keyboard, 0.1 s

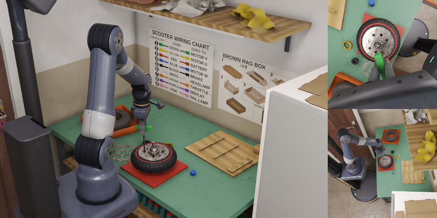R -95 871 1508, 0 100 0, -16 0 -99, 15. Base. Camera 1060, 0 45 89, 100 1 0

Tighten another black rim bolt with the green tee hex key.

> s1 q13 x15
